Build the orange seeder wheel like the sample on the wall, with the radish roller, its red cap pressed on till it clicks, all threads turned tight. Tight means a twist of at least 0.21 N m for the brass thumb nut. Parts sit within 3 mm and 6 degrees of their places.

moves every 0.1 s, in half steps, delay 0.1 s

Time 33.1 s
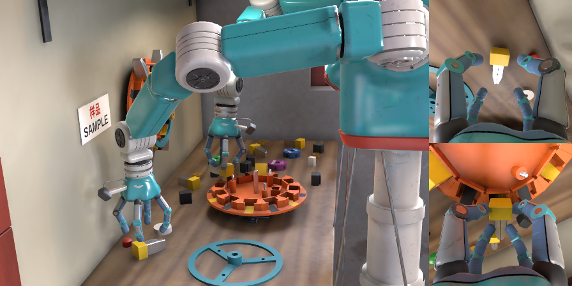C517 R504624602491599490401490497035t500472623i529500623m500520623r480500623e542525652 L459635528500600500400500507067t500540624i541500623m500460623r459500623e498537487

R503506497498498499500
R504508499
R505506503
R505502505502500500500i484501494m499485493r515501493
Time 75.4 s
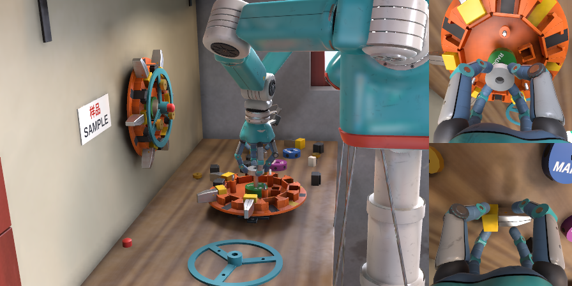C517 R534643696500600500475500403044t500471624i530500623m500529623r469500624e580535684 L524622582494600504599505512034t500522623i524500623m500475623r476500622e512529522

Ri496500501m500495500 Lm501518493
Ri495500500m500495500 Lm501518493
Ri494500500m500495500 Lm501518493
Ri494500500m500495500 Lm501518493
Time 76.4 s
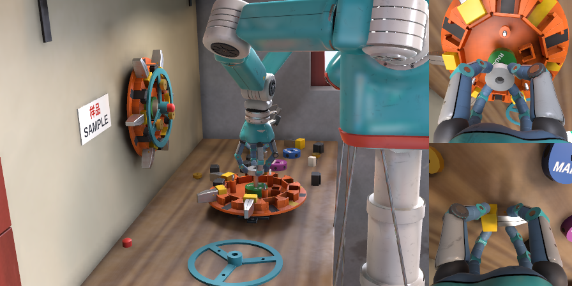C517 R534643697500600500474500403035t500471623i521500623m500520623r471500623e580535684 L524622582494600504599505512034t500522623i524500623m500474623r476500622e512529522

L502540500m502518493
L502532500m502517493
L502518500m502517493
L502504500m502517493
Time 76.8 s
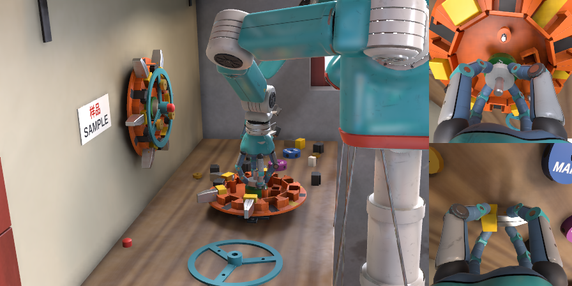C517 R534643696500600500474500403035t500471623i521500623m500520623r472500623e580535684 L524630582495600504599505512034t500522623i524500623m500474623r476500622e513535523

Lm502517493
Lm502518493
R502494500 Lt500491496i486500494m501513495r512500495
R501478498 Lt500497499i495500499m500505499r504500499
R502462491500496500500 L502496500t500501500i501500500m500499500r499500500
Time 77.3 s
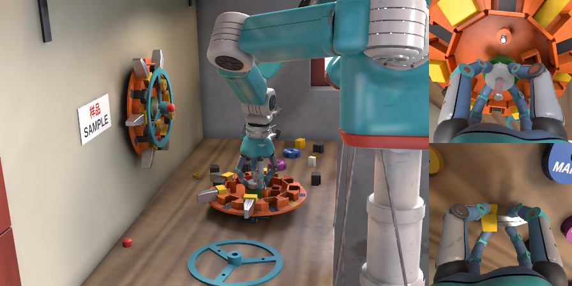C517 R534643696500600500474500403035t500471623i521500623m500520623r472500623e580535684 L524631582494600504599505512034t500522623i524500623m500474623r476500622e513536523

R508458459498484500500e507460504 Lt500502500i502500500m500498500r498500500e500498500
R514464424496474499500 Lt500503500i503500500m500497500r497500500
R517472403496466499500 Lt500504500i504500500m500496500r496500500
R519478394496462499500 L502494500t500507500i506500500m500494500r494500500
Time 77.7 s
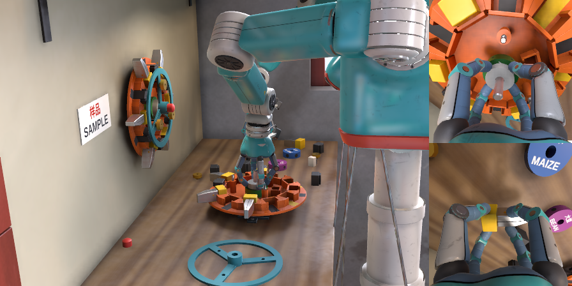C517 R535635688500600499485499401035t500471623i521500623m500520623r472500623e582527685 L524631582494600504599505512040t500525623i526500624m500472623r473500623e513536524

R520480390494460499500e486478493 L500480500m500498500r497500500
R518480388494460499500 L499462496
R518480388494460501500 L495444481
R520480390494460501500e489498497 L492438459e475440467
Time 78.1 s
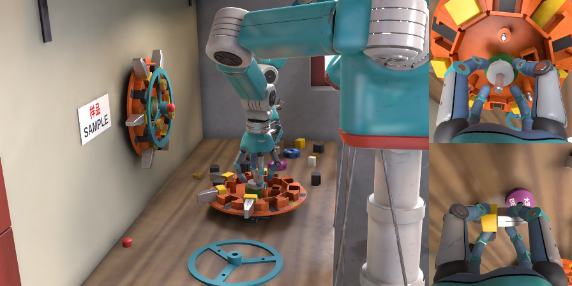C517 R539632665501600496514496401035t500471623i521500623m500520623r472500623e580522684 L524627582494600504599505512050t500532623i531500624m500468623r469500623e512533523

R521480392494460501500e468498485 L483462432498502499500e471450448
R520482390494462501500 L479494408497504497500e466470436
R516480389494462501500 L474514395497504497500e466484430
R518480390494460501500 L474518395e470490427
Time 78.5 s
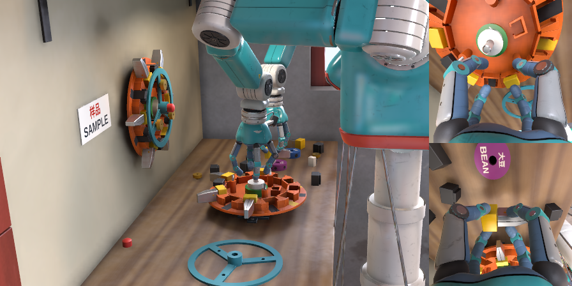C517 R543628641502600493543493410034t500471623i521500623m500520623r472500623e574521681 L521620569495600503599504510050t500532623i532500624m500469623r469500623e506523513

R521480392494460501500 L477518399498502499500
R521482392494460501500 L479518398497504497500
R518482390495462503500 L477518397497504497500
R519482392495462503500 L475520397498504499500
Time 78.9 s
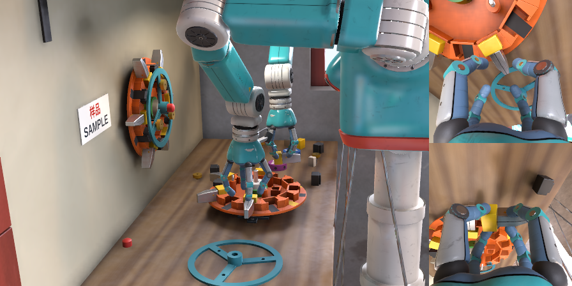C517 R546625617503599490568491427034t500471623i521500623m500519623r472500623e562524674 L516624546497600502600503508050t500532623i532500624m500469623r469500623e500521496

R518482399495462503500 L475520397498504499500
R517486409495466503500 L477520399e494496427
R511502437497478503500 L480528410500502498500e498504441
R507518469498490500500 L484538428500502498500e500530440
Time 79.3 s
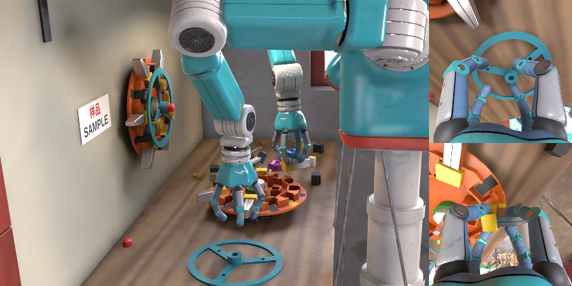C517 R550622595504599488585490449034t500471623i521500623m500519623r472500623e548527661 L510629524499600501600501506050t500532623i532500624m500469623r469500623e497521479

R504516491498496500500 L491540457498502499500e500548451
L498532482
L501516498
R502498501 L502504500
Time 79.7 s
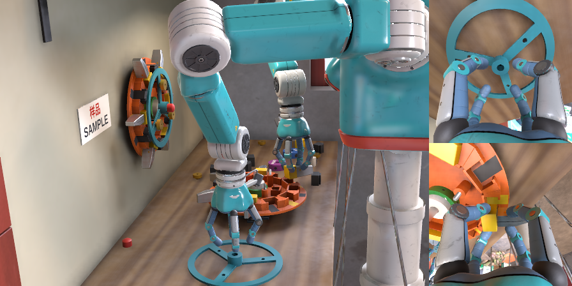C517 R550624591504599487588490453034t500471623i521500623m500519623r472500623e546531658 L508637513500600500600500504050t500532623i532500624m500469623r469500623e498528469

hold
hold
R500502502
R499508506
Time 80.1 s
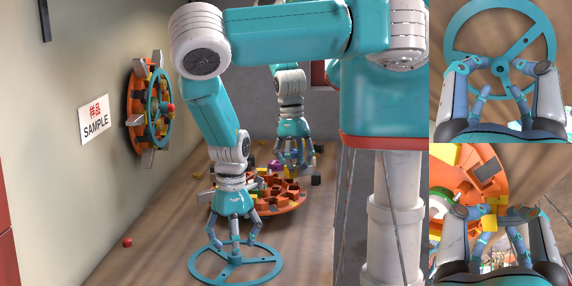C517 R550625591504599487588490453034t500471623i521500623m500519623r472500623e546531658 L508638513500600500600500504050t500532623i532500624m500469623r469500623e497528470

R501510504
R500510502
R499506504
R499504506502500500500
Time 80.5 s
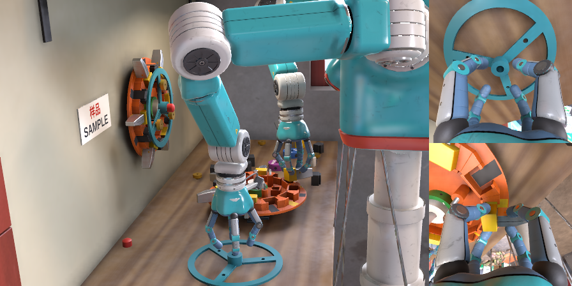C517 R550627592504599487588490453034t500471623i521500623m500519623r472500623e546533658 L508638513500600500600500504050t500532623i532500624m500469623r469500623e497528470

R502508500513500503500
R504512491522500507500
R504508493518500506500
hold
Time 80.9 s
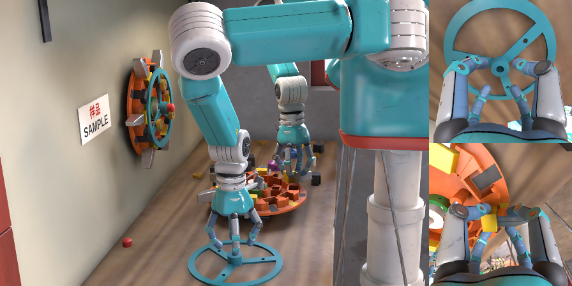C517 R550629592502600495588496453034t500472623i521500623m500519623r472500623e543535654 L508638513500600500600500504050t500532623i532500624m500469623r469500623e497528470

hold
R502498500
hold
R502506500502500500500
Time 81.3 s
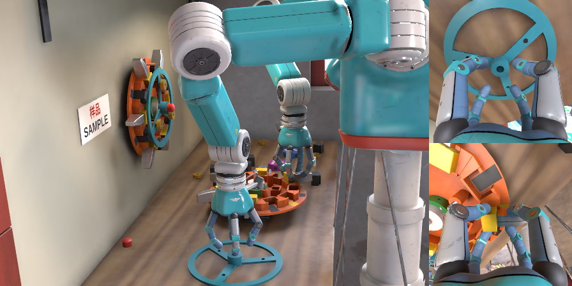C517 R550630592501600498588499453034t500472623i521500623m500519623r472500623e542536652 L508638513500600500600500504050t500532623i532500624m500469623r469500623e497528470

R502512500504500501500t500509497i489499495m499489495r512499496
R501510498t500503499i496500499m500496499r504500499
Rt500499500i501500500m500501500r499500500
R502500500t500498500i502500500m500502500r498500500
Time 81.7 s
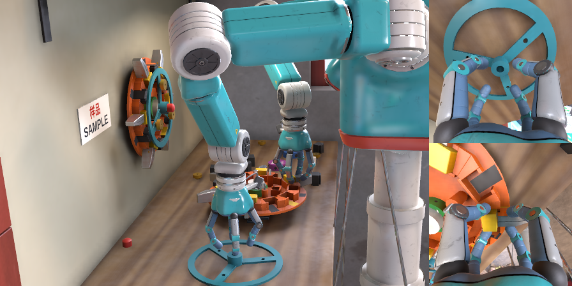C517 R550632592500600500588500452035t500471623i521500623m500520623r471500623e541538650 L508638513500600500600500504050t500532623i532500624m500469623r469500623e497528470

Rt500496500i503500500m500503500r497500500
Rt500495500i504500500m500504500r496500500
R500496500t500489500i515500499m500516499r490500500
R500480500t500489501i513500500m500515500r489500501
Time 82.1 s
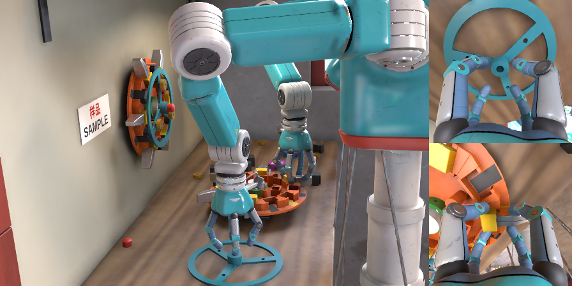C517 R550632591500600500588500453041t500468622i525500623m500524623r469500623e541538650 L508638513500600500600500504050t500532623i532500624m500469623r469500623e497528470

R505464505500502500500t500497500i506500500m500507500r496500500e499466502
R523468534501514498500t500505500r504500500e518474533
R541484564501530496500e545492567
R554506586499540494500t500504500e567502588 L502498501
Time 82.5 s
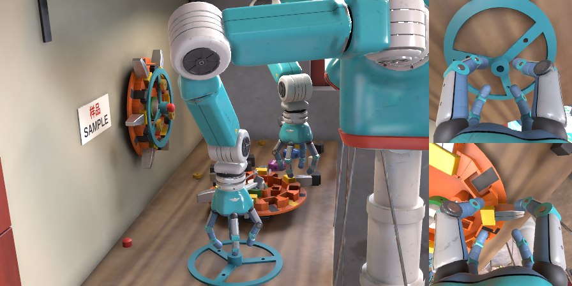C517 R552627594501600500586500449059t500462623i535500623m500535623r462500623e543533653 L508638513500600500600500504050t500532623i532500624m500469623r469500623e497528470

R558518593499542494500e582506591
R557524591501542494500
R554522584501538494500
R540520562501528496500
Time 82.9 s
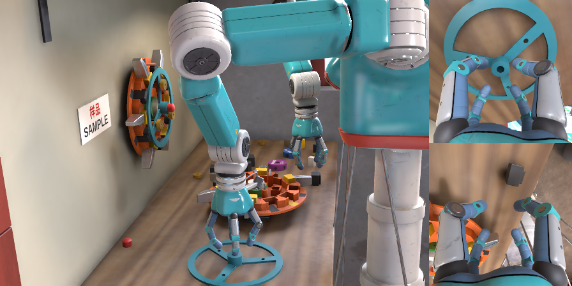C517 R564630614505600499566496425055t500466623i534500623m500534623r466500623e560534672 L508638513500600500600500504050t500532623i532500624m500469623r469500623e497528470

R524516537501516498500
R510510516
R503502503500502500500
hold
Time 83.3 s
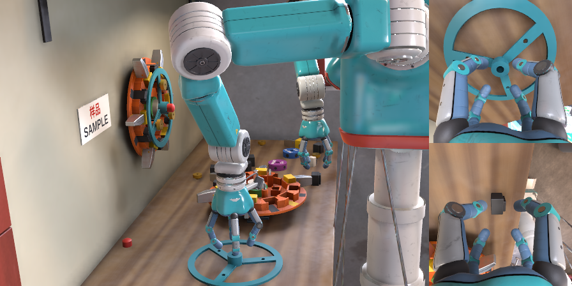C517 R570634623507600499555495417055t500466623i534500623m500534623r466500623e570534679 L508638513500600500600500504050t500532623i532500624m500469623r469500623e497528470

hold
hold
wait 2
R500498498
hold
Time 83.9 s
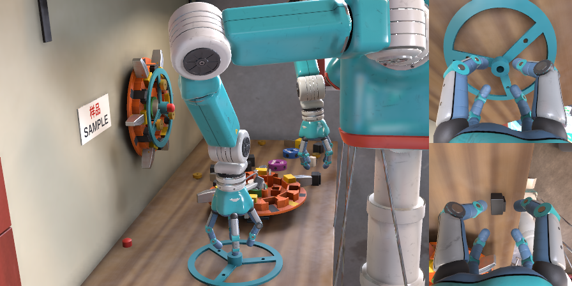C517 R570634623507600498555495416055t500466623i534500623m500534623r466500623e570534679 L508638513500600500600500504050t500532623i532500624m500469623r469500623e497528470

hold
hold
R501508504500504500500
R502518508500506500500
R502526508500504500500
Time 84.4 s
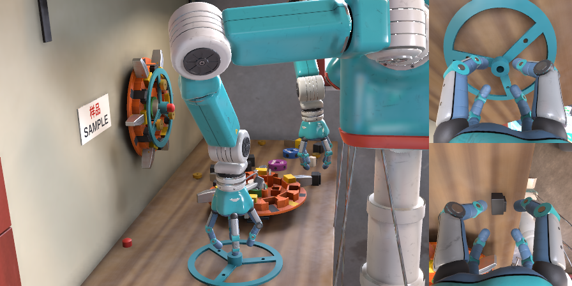C517 R569635624507600498554495416055t500466623i534500623m500534623r466500623e570535679 L508638513500600500600500504050t500532623i532500624m500469623r469500623e497528470

R501532506502504500500t500504500i496500500m500496500r504500500
R501528504i495500500m500495500r505500500
R500522502500500500500t500504500r505500500
R500512500t500504500i495500500m500495500r505500500
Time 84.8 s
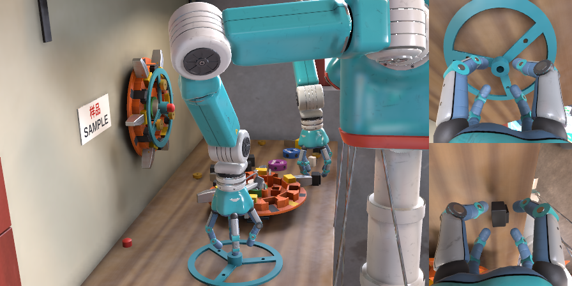C517 R569642625507600499551495414049t500469623i531500623m500531623r468500623e570540679 L508638513500600500600500504050t500532623i532500624m500469623r469500623e497528470

Rt500504500i495500500m500495500r505500500
Rt500504500i495500500m500495500r505500500
Rt500504500i495500500m500495500r505500500
Rt500504500i495500500m500495500r505500500
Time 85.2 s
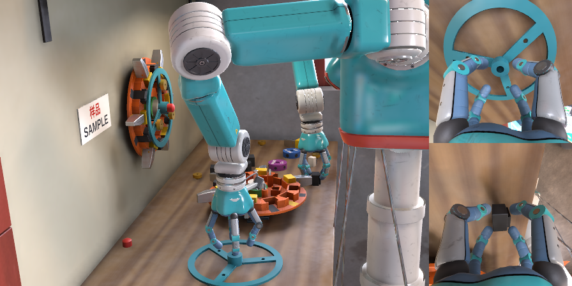C517 R569643625507600499552495415039t500473623i526500623m500526623r474500623e570541678 L508638513500600500600500504050t500532623i532500624m500469623r469500623e497528470

Rt500504500i495500500m500495500r505500500
Rt500501500i499500500m500499500r501500500
Rt500504498i493500497m500493497r508500497
R502498500t500508496i487500494m500486494r514500494
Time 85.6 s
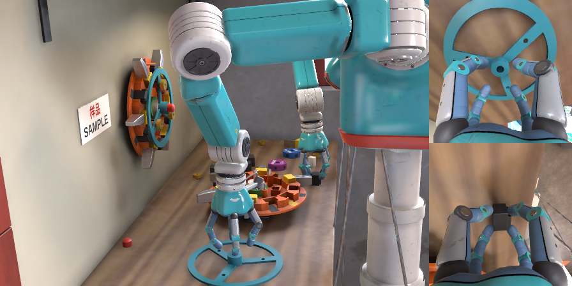C517 R569643625507600499552495414034t500476623i523500624m500523624r477500624e570541678 L508638513500600500600500504050t500532623i532500624m500469623r469500623e497528470

Rt500511495i483500492m500483492r517500492
hold
hold
R500480500
R495462495500494502500
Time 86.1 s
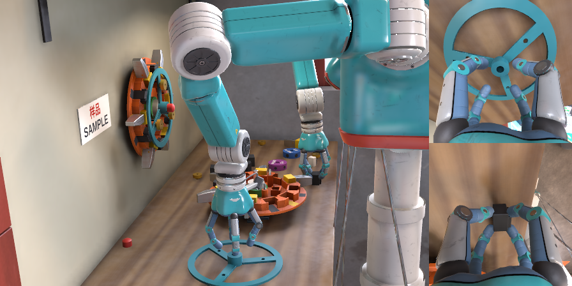C517 R569643625507600499552495414030t500478622i522500622m500522623r479500623e570541678 L508638513500600500600500504050t500532623i532500624m500469623r469500623e497528470

R476452479503474503500
R457452461505452505500
R442456448508438506500
R434460442508430506500
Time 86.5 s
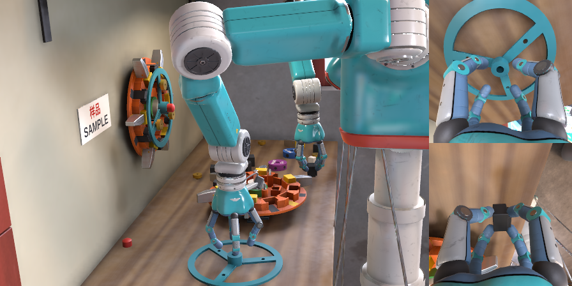C517 R564635621505600502567498426030t500478622i522500622m500522623r479500623e563535675 L508638513500600500600500504050t500532623i532500624m500469623r469500623e497528470

R432460443510428506500
R434460442511428503500
R437464445513432501500
R442470450513438501500
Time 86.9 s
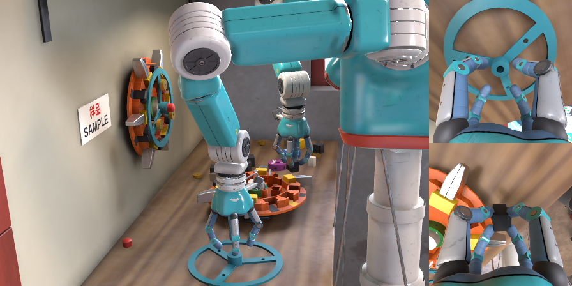C517 R549626608498599510595505470030t500478622i522500622m500522623r479500623e545526657 L508638513500600500600500504050t500532623i532500624m500469623r469500623e497528470

R461492466508458500500
R482512484502478501500
R497512495
hold
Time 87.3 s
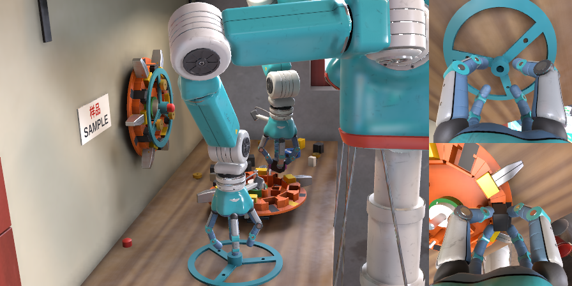C517 R540625601494599515600506503030t500478622i522500622m500522623r479500623e538522644 L508638513500600500600500504050t500532623i532500624m500469623r469500623e497528470

R502498500500500500500
hold
hold
hold
hold
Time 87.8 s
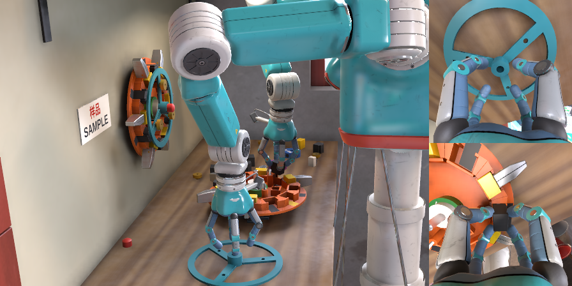C517 R540625601494599515600505503030t500478622i522500622m500522623r479500623e538522644 L508638513500600500600500504050t500532623i532500624m500469623r469500623e497528470

hold
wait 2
R501498498501502498500
R501502496
R501506496500500498500
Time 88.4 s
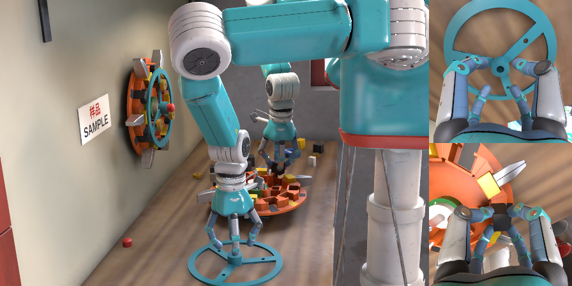C517 R540625600495599515600504502030t500478622i522500622m500522623r479500623e538522644 L508638513500600500600500504050t500532623i532500624m500469623r469500623e497528470

R503508497
R505506497
R507504494500500498500
R502508500492500492500
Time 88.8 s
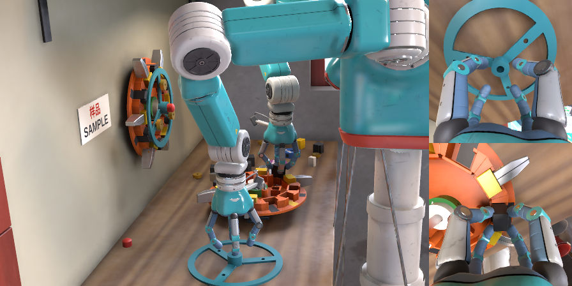C517 R541627600496599515600504503030t500478622i522500622m500522622r479500623e537524643 L508638513500600500600500504050t500532623i532500624m500469623r469500623e497528470

R497512505484500483500t500508497i485501493r516501493
R498508507
hold
R502498500500500500500
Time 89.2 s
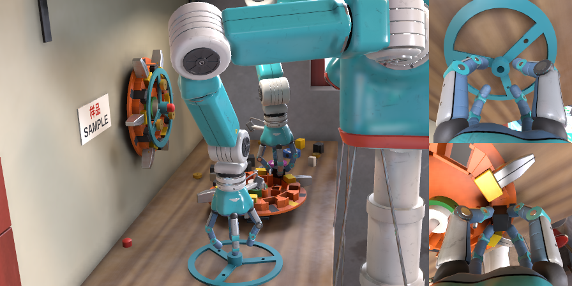C517 R540629600504600508600496503030t500478622i522500622m500522622r479500623e539524646 L508638513500600500600500504050t500532623i532500624m500469623r469500623e497528470

Ri485501493r516501493
Ri485501493m501484493r516501493
R500504500497500497500i485501493m501484493r516501493
R500510502t500506498i488501495m501488495r512501495
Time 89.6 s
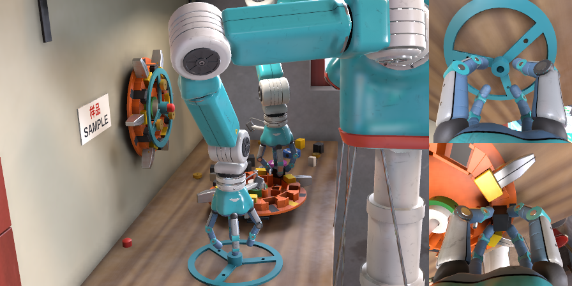C517 R540630600504600507600496503030t500478622i522500622m500522622r479500623e539525647 L508638513500600500600500504050t500532623i532500624m500469623r469500623e497528470

R500510502498500499500t500502500i496500499m500496499r504500499
Rt500499500i501500500m500501500r499500500
Rt500498500i502500500m500502500r498500500
Rt500497500i503500500m500503500r497500500
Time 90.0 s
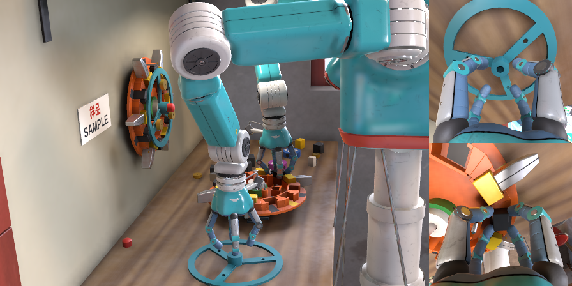C517 R540631600506600506600494503033t500477622i523500623m500523623r478500623e539526647 L508638513500600500600500504050t500532623i532500624m500469623r469500623e497528470

hold
R502496500t500498500
R502480500r498500501
R501460504500504500500t500497500i503500500m500503500r495500500
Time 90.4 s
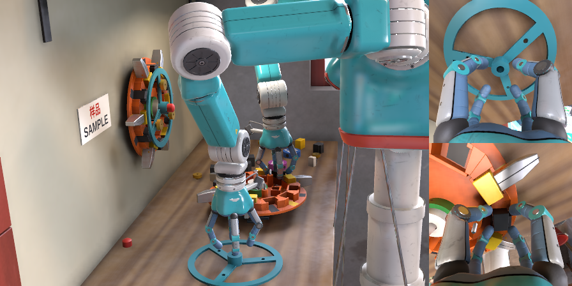C517 R540631600506600506600494503038t500475622i526500623m500526623r476500623e539526647 L508638513500600500600500504050t500532623i532500624m500469623r469500623e497528470

R495450530500520502500t500495500i505500500m500505500r493500500
R488454559500540502500t500495501i505500500m500505500
R482478587501558504500
R480504602501568506500m500502500e557492571
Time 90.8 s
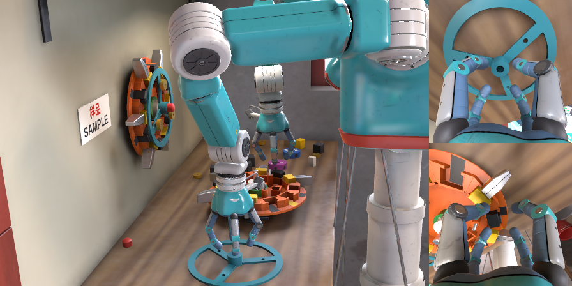C517 R537622612505600504597496476048t500469623i531500623m500531623r469500623e547517659 L508638513500600500600500504050t500532623i532500624m500469623r469500623e497528470

R480518610501572506500t500499500e560502568
R478520611501572504500e558508560
R480520610501574504500e556510552
R478518611501574506500e557514548
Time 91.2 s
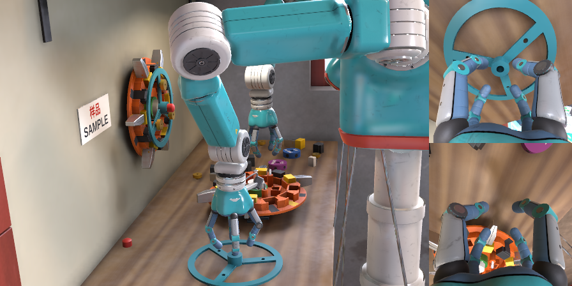C517 R533627636503600502570499429049t500469623i531500623m500531623r468500623e560518672 L508638513500600500600500504050t500532623i532500624m500469623r469500623e497528470

R478518611501572504500e559528545
R478518611501572504500
R481518606501570504500
R480516595499564504500
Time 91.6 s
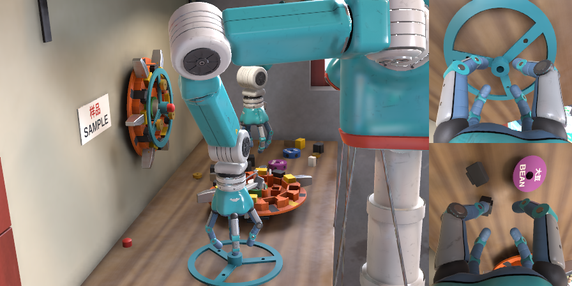C517 R528630657502600501529501404049t500468623i531500623m500531623r468500623e569522679 L508638513500600500600500504050t500532623i532500624m500469623r469500623e497528470

R486516569499546502500
R492514543500528502500
R497506519
hold
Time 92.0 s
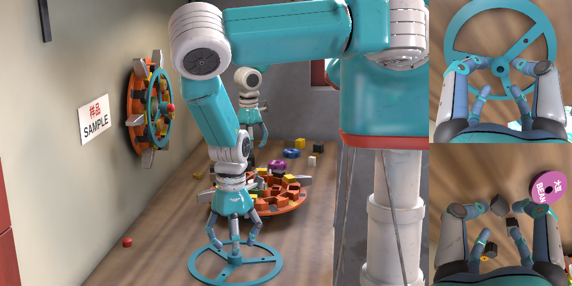C517 R526634671500600500499500400049t500468623i531500623m500531623r468500623e573526681 L508638513500600500600500504050t500532623i532500624m500469623r469500623e497528470

R500498498500500500500
R501498498
R502500500
R504514499
R504530499t500504500i496500500m500496500r504500500
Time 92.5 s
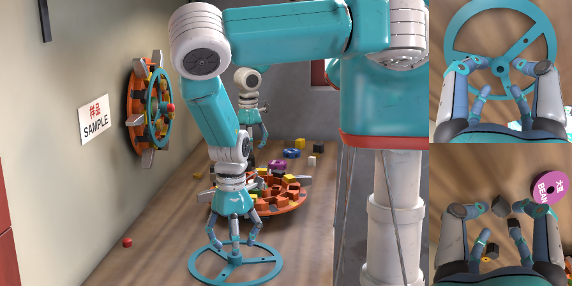C517 R526635671500600500498500400049t500468623i531500623m500531623r468500623e572528681 L508638513500600500600500504050t500532623i532500624m500469623r469500623e497528470

R504536499t500505500i495500500m500495500
R502534501t500505500m500495500r505500500
R502520500t500505500i495500500m500495500r505500500
Rt500505500i495500500m500495500r505500500
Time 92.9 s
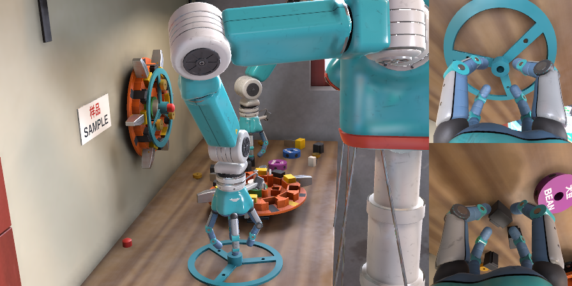C517 R526642671501600500498500400041t500473623i527500623m500527623r472500623e571532680 L508638513500600500600500504050t500532623i532500624m500469623r469500623e497528470

Rt500505500i495500500m500495500r505500500
Rt500505500i495500500m500495500r505500500
Rt500505500i495500500m500495500r505500500
Rt500500499i495500500m500499500r505500500
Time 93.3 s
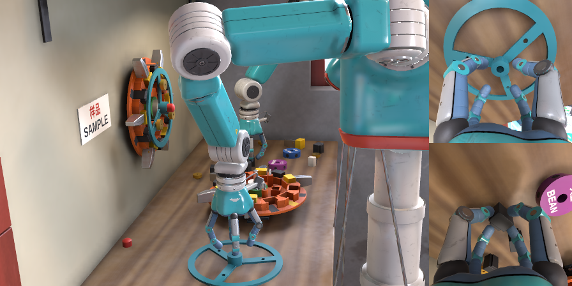C517 R526643671500600500498500400030t500479623i522500623m500522623r478500623e571533680 L508638513500600500600500504050t500532623i532500624m500469623r469500623e497528470

Rt500499499i495500500r505500500
Ri495500500r501500500
Rt500503499i497500498m500494498r504500498
Rt500508498i491500495m500488495r510500495
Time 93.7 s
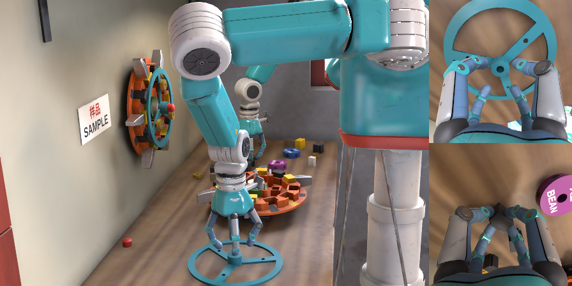C517 R526643671500600500498500400031t500478623i518500624m500522624r480500624e571533680 L508638513500600500600500504050t500532623i532500624m500469623r469500623e497528470

Rt500509497i488500494m500486494r513500494
Rr512500495
R502494500i489500495
R502480500e498486500
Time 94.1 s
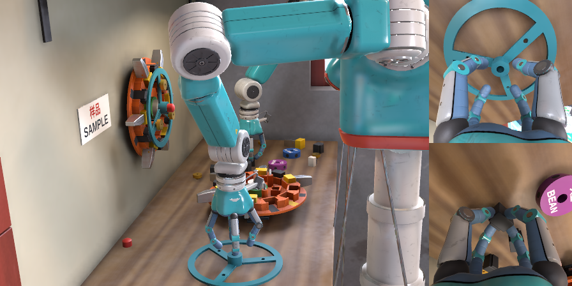C517 R526643671500600500498500400027t500480623i517500623m500521623r482500623e571533680 L508638513500600500600500504050t500532623i532500624m500469623r469500623e497528470

R501464494500502502500e500472502
R496454468499518502500
R493452440499534502500
R491460414497548505500
